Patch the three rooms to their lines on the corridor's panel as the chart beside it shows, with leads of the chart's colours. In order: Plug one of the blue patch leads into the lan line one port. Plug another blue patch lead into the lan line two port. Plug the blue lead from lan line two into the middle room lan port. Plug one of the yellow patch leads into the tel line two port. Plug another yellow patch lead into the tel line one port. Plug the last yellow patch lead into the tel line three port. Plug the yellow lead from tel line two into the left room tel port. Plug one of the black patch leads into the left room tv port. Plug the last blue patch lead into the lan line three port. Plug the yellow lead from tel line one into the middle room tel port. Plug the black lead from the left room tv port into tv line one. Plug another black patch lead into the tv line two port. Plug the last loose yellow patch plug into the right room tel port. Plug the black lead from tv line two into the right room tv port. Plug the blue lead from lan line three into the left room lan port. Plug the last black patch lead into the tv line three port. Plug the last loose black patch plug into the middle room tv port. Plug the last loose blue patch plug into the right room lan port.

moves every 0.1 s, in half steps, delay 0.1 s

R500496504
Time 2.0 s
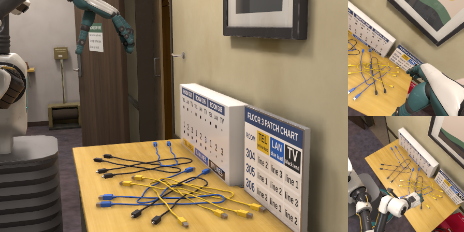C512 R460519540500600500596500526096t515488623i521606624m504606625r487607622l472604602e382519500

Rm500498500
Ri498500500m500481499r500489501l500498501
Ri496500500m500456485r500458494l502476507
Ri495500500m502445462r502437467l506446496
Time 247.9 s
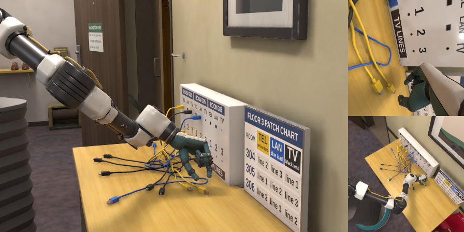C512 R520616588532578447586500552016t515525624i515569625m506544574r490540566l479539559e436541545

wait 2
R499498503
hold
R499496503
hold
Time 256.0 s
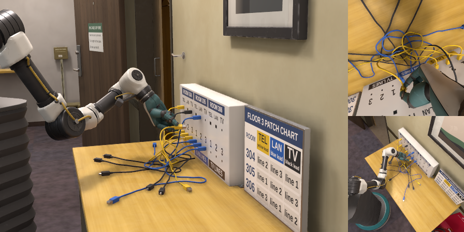C512 R499592653580529447502587549000t515536623i516557625m507545563r490542556l478542551e414580613

R494486548469480503500
R496488547468480498500
R498488546468480498500
R501490544469480496500
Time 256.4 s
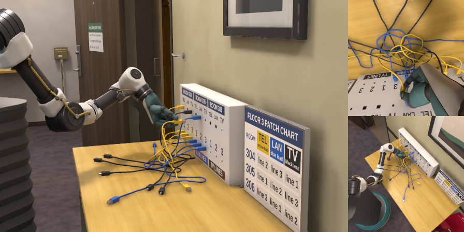C512 R499590663586518453495596528000t515536623i516557625m507545563r490542556l478542551e411577625

R505488542471480495500
R510490543475482494500
R516492542481486493500
R522496536488490496500
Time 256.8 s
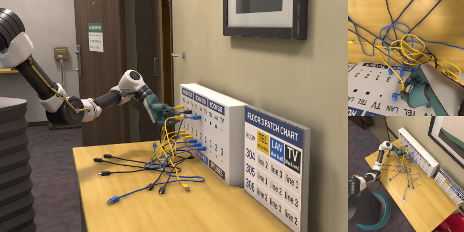C512 R501588672592507462496600509000t515536623i516558625m507545563r490542556l478542551e410573633

R527500525
R524498516
hold
R506494499
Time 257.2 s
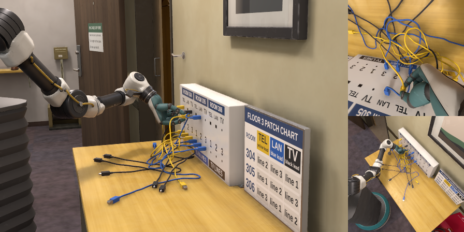C512 R506589677594505465497600504000t515536623i516558625m507545563r490542556l478542551e412569639

hold
hold
R488494496502506499500t504530486i506470485r500501500
R474494495502510499500t505538480i508463478
